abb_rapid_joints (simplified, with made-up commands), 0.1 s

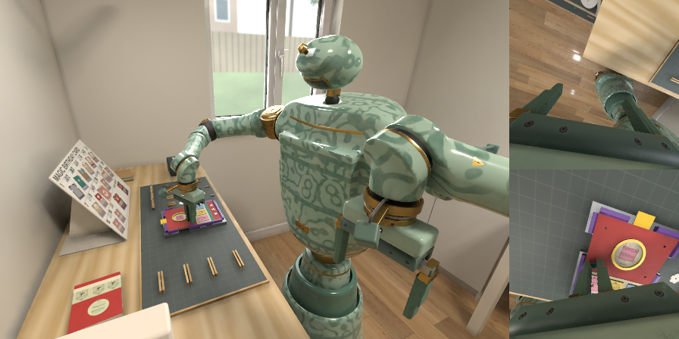R joints 75 63 -83 118 -136 99 6, 418 -289 48, 0 0 -100, 33 -94 0, 11. L joints 106 79 -77 135 153 -130 105, 336 319 250, -1 0 -100, -1 -100 0, 110. Torso joints 289. Base. Camera 651 453 555, -52 -76 -39, -83 56 1
T_ROB_R: MoveAbsJ [75.4,63.2,-83.0,117.9,-136.4,98.6,5.8], v10, fine, tool0;
T_ROB_R: g_MoveTo 11.0;
T_ROB_L: MoveAbsJ [106.4,78.6,-76.7,134.8,153.0,-129.8,104.7], v10, fine, tool0;
T_ROB_L: g_MoveTo 110.0;
Set_torso [288.7];
Set_base [0.0,0.0,0.0];

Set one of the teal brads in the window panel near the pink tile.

T_ROB_R: MoveAbsJ [75.2,63.1,-83.1,117.7,-136.5,98.3,5.8], v20, fine, tool0;
T_ROB_R: g_MoveTo 8.5;
T_ROB_L: MoveAbsJ [106.4,78.5,-76.7,134.8,152.9,-129.8,104.7], v10, fine, tool0;
